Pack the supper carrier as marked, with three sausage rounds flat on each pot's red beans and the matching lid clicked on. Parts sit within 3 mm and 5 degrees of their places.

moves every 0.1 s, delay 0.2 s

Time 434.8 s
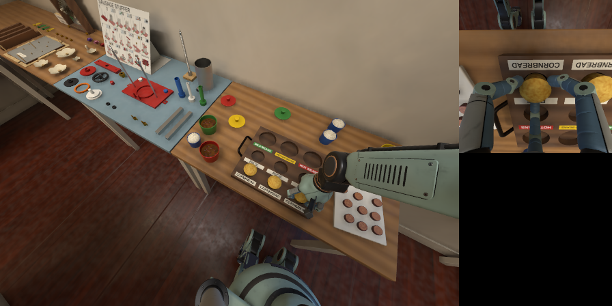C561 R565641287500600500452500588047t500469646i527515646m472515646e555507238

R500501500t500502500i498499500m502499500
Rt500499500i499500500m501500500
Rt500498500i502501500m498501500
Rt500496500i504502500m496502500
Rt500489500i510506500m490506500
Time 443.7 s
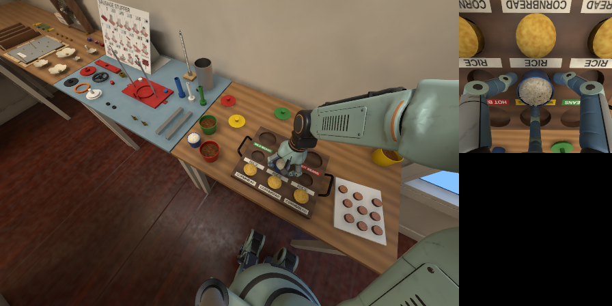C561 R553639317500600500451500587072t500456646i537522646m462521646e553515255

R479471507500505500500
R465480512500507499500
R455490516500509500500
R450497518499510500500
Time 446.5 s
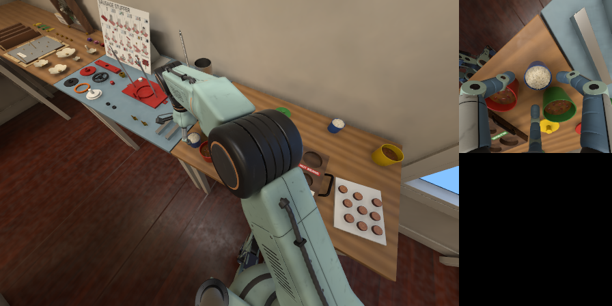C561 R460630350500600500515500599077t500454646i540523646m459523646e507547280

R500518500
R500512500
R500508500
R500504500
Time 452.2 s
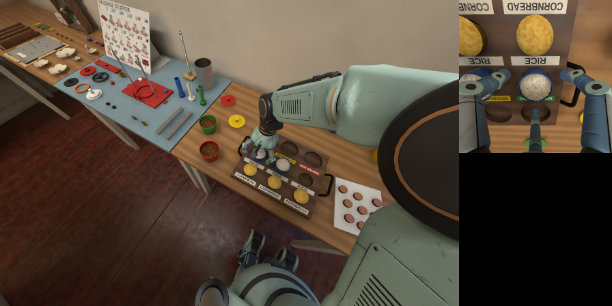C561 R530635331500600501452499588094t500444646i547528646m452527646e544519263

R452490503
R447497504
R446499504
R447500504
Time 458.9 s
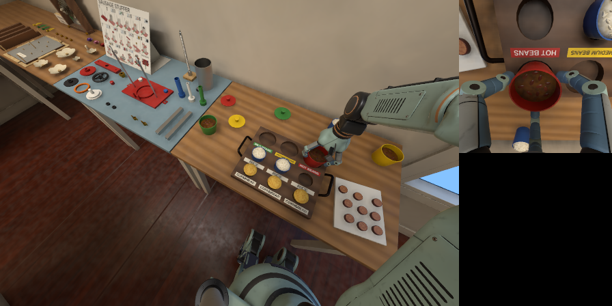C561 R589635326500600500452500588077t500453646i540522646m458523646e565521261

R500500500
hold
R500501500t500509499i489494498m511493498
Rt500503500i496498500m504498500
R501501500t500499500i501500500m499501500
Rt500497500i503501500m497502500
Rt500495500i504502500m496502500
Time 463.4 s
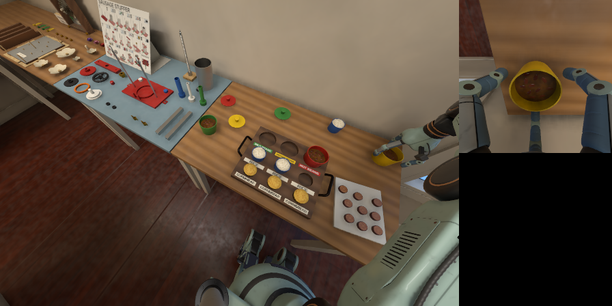C561 R668638329501600502452499588096t500444646i549528647m451528647e604561269

Rt500504499i491495499m509495499
Rt500510498i484491497m515492497
R500495500t500512498i482490496m517491496
R500485500m516491497
R499472500
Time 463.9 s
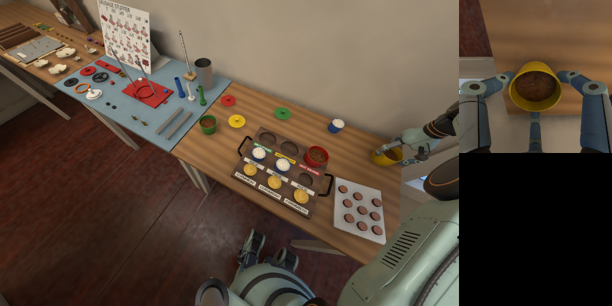C561 R668638329501600501452499588078t500454646i541524646m459523646e604561269

R499460500i484490497
R491456501
R479458502
R465468503
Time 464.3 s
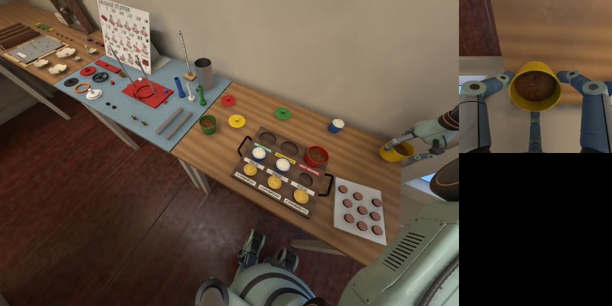C561 R667625329501600502452499588077t500453646i541523646m459523646e603558268

R455478504499499500500
R450488505
R449494505
R450498505
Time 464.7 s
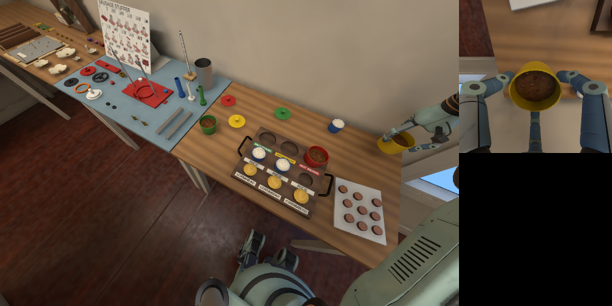C561 R651613331502600501451500587077t500453646i541523646m459523646e594543266

R449499505
R448499505
R449499505
R449499505
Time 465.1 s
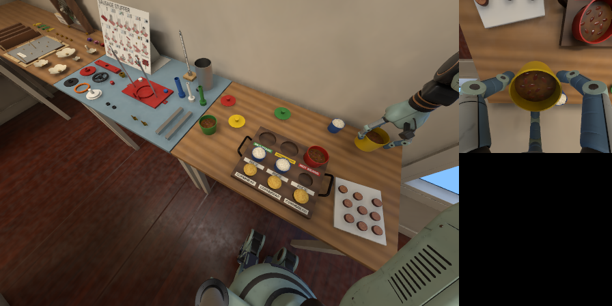C561 R629612333502600501451500587077t500453646i541523646m459523646e581530263

R448499505
R448499505
R448499505
R449500505
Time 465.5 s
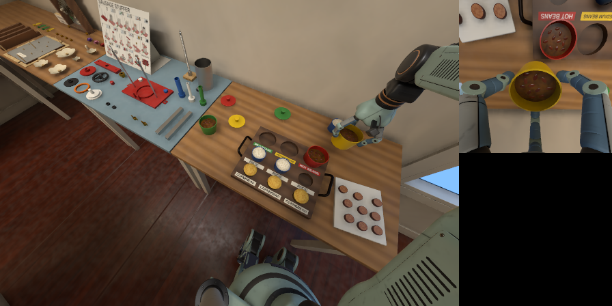C561 R606612335502600501451500587077t500453646i541523646m460523646e570523261

R450501505
R449506505
R452512505
R458519504
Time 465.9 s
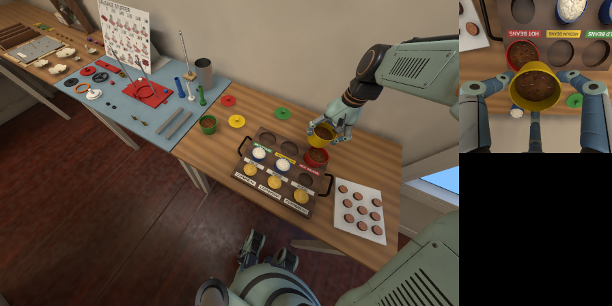C561 R584613338502600501451500587077t500453646i541523646m460523646e562519259

R470526503
R482526501
R492521500
R498512500
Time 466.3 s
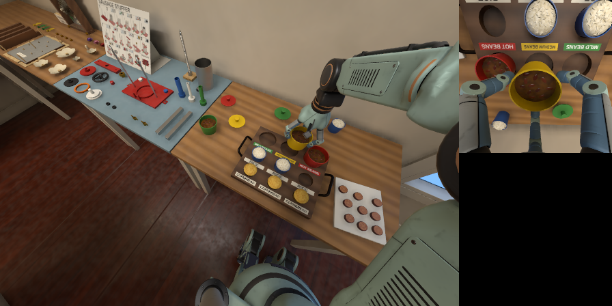C561 R568622340501600501451500587077t500453646i541523646m460523646e557520262

R500505500
R500501500499500500500
hold
Ri485489497m515491497
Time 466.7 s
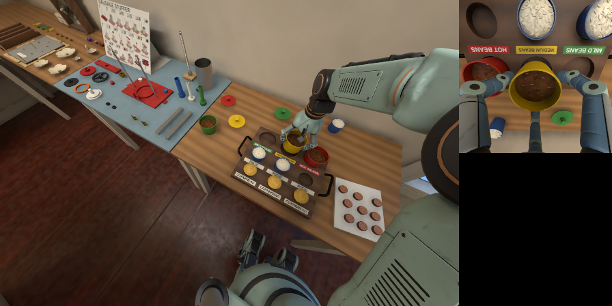C561 R567627340501600501451500587077t500453646i541523646m460523646e556521264

R500503500
R499510500501501500500
R499516500
R499518500
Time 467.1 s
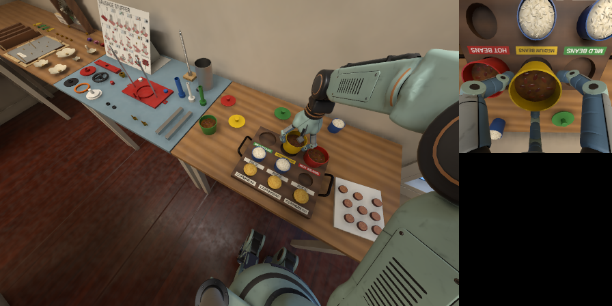C561 R567628340501600501451500587077t500453646i541522646m460522646e556522265

R500516500
R500510500
R500505499
hold
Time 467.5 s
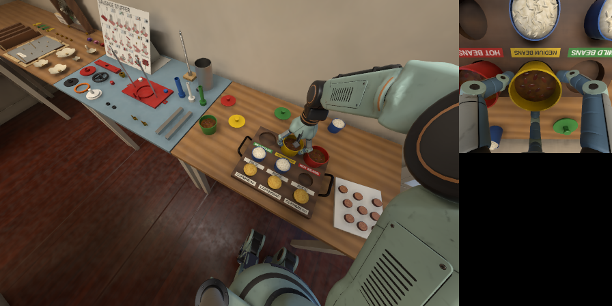C561 R566635340501600501452500588077t500453646i541522646m460522646e557524267

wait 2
R500500501t500506499i492495499m507495499
R500501501t500501500i500500501m500500501
Rt500498500i502501500m498501500
Rt500496500i504502500m497502500
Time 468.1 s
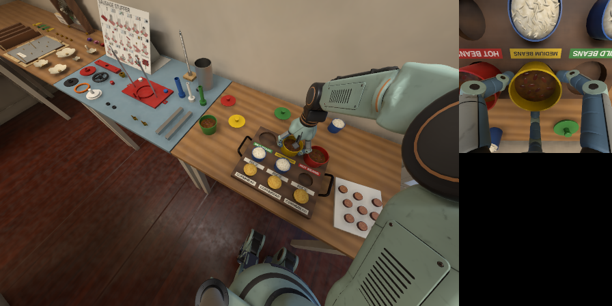C561 R566636340501600501452500588078t500453646i541522646m460522646e557525268

Rt500490500i508505500m491506500
R500499500t500490500i508506500m491506500
R500490500t500494500i505504500m494505500
R498481500m498502500
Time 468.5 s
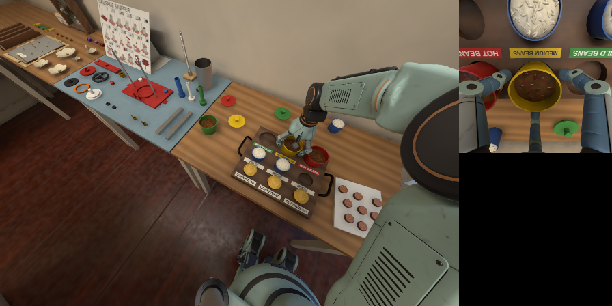C561 R566636340501600501452500588092t500445646i547526647m453526647e557525268

R487476504
R474476509i500501500
R462483514501500501500
R454491516
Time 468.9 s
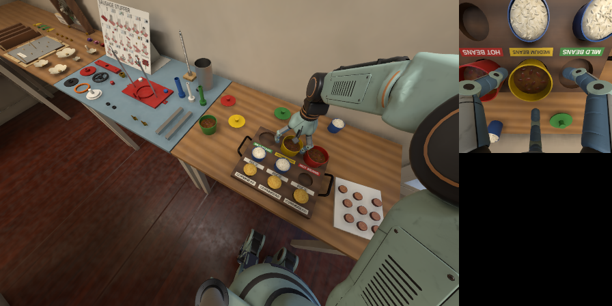C561 R562628341501600501452499588100t500442646i550528647m450529647e555523266

R452497516
R451499517
R451500518501500501500
R450501517
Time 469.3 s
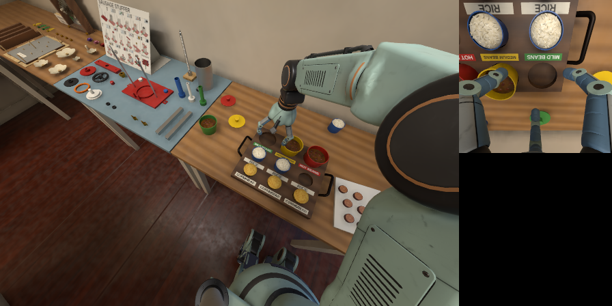C561 R543624348501600502452498588101t500442646i550529647m450529647e549523268

R450501517502500501500
R451500517
R451500517501499501500
R451501517501499502500
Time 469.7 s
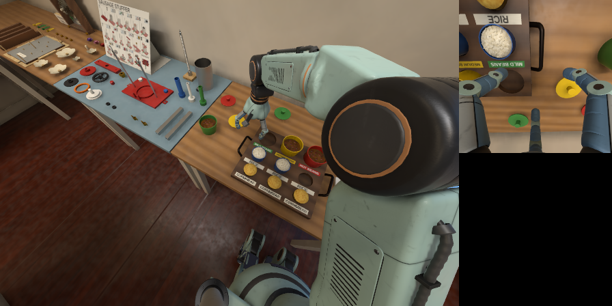C561 R521624356500600504452497588101t500442646i550529647m450529647e540529274

R451501517
R451500517501500501500
R451501517
R452503517502500501500
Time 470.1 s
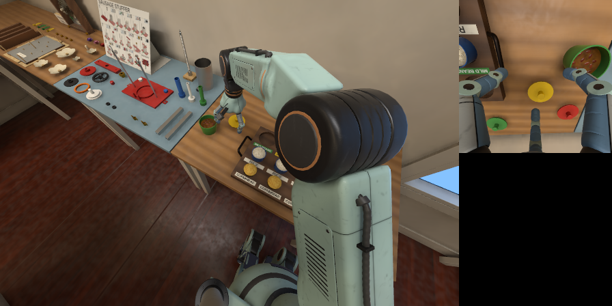C561 R497624364498600504452495587101t500442646i550529647m450529647e526540282

R457505515
R465506512
R476508509
R486509505
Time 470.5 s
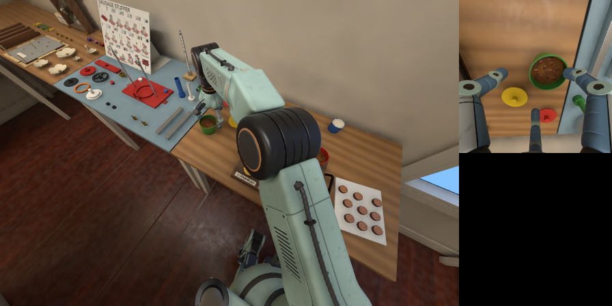C561 R480626370498600506452494587101t500442646i550529647m450529647e517551287

R494505502
hold
hold
hold
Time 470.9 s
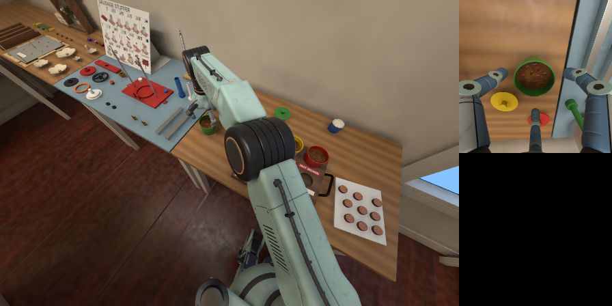C561 R474628372498600506452494587101t500442646i550529647m450529647e512560289

hold
R500507500
R500514499
R500519499
R500519500
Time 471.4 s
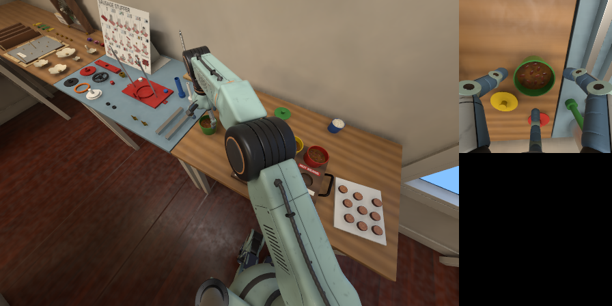C561 R474629372497600506452493587101t500442646i550529647m450529647e512560289

R500515500
R500510500
hold
hold
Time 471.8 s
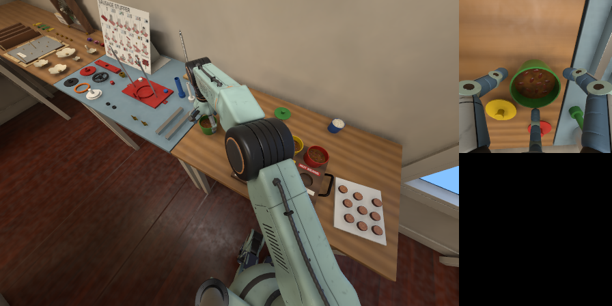C561 R475637372497600506452493587101t500442646i550529647m450529647e512562290

R500500500
hold
Rt500506500i495497500m505497500
Rt500512500i490494500m510494500
Ri490494500m510494500
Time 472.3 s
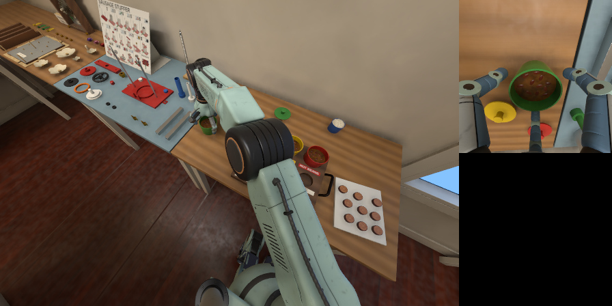C561 R475638372497600506452493587100t500442646i550529647m450529647e512562290

Rt500507500i496497500m509495500
Rt500498500m504498500
Rt500502500i496498500
Rt500508499i488494498m509495498
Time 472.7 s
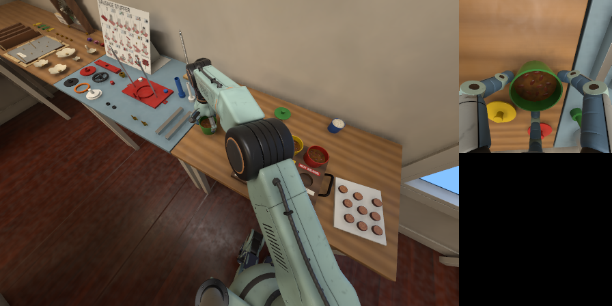C561 R475638372497600506452493587080t500452647i542525647m459524647e512562290

Rt500514498i482490496m516490496
R500499500t500514498i482489496m518489496
R500490500m518490496
R501479499i483490497
R509470497
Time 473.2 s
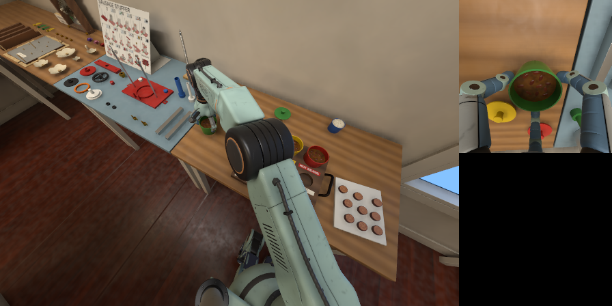C561 R475638372497600506452494587077t500453646i540523646m460523646e512562290

R519466495
R534472491
R544482488
R549491487
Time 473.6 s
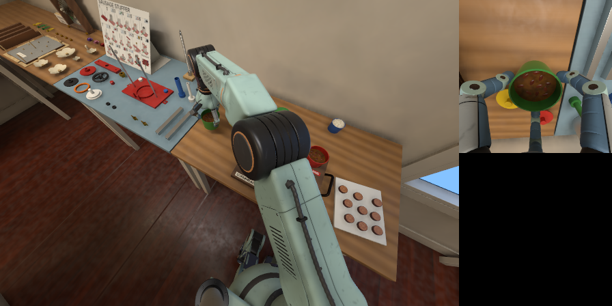C561 R480625370497600506452493587077t500453646i541523646m460523646e515554288

R551496487
R551498486
R551499486
R550499487
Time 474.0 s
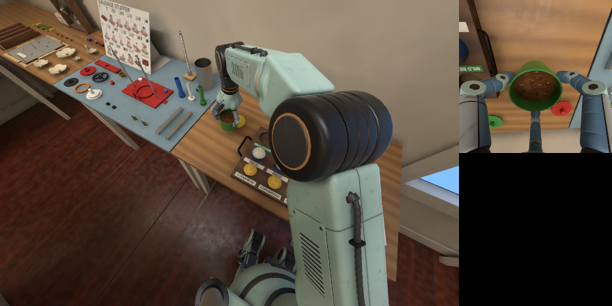C561 R502622364497600506452493587077t500453646i541523646m460523646e528539281

R551499487
R549500487
R549502487
R544504488
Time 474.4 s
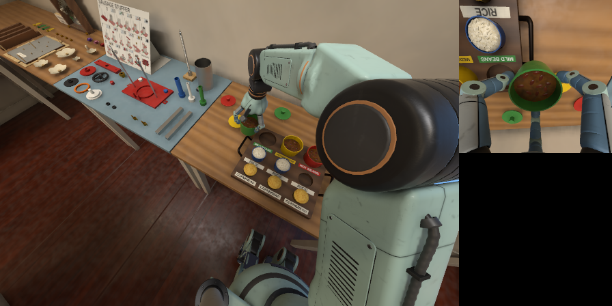C561 R524622359497600507452493587077t500453646i541523646m460523646e539530275

R537506490
R525508493
R513509496
R505506498
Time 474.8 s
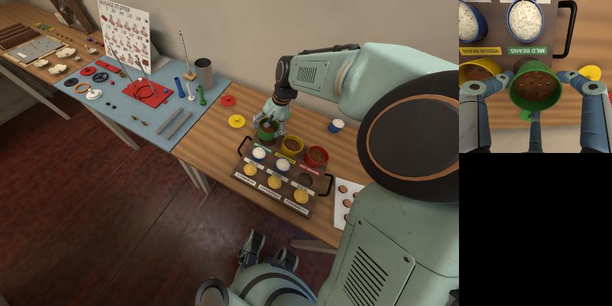C561 R541625354497600506452493587077t500453646i541523646m460523646e547526271

R501501500
hold
hold
R500507501
R500514501500501500500
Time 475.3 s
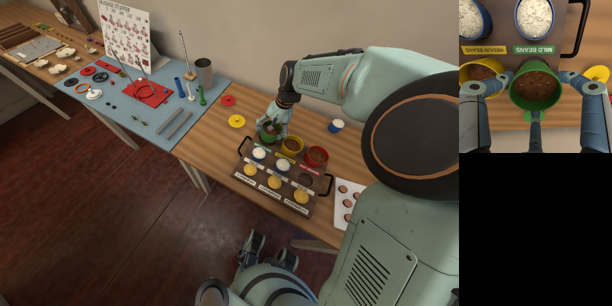C561 R544627353498600506452493587077t500453646i541523646m460523646e549526271

R500518500
R500518500
R500513500
R500508500
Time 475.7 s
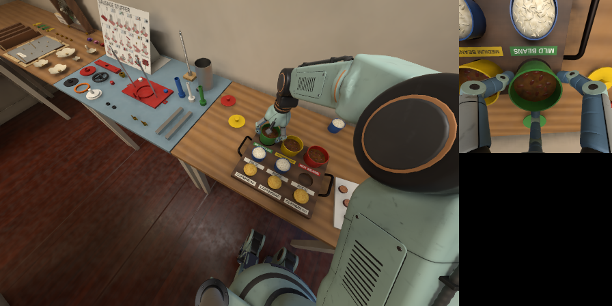C561 R544633353498600506452494588077t500453646i541523646m460523646e549528273

hold
hold
hold
R500500500t500510499i487493498m513493498
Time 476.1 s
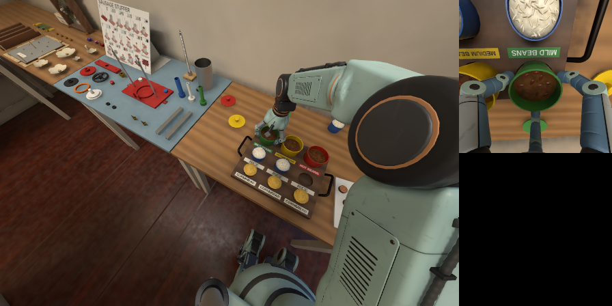C561 R544636353498600506452494588077t500453646i541523646m460523646e549530275

R500501499t500503500i495498500m504497500
Rt500499500i501500500m499500500
Rt500497500i503501500m497501500
Rt500495500i504502500m496502500
R500499500t500489500i510505500m490506500
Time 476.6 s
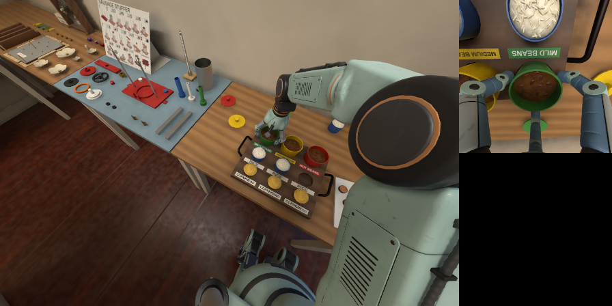C561 R544636353498600506452493588080t500451647i542524647m459524647e549530275

R500490500t500492500i508505500
R503480500i505503500m494503500
R515474498
R529476495499500500500
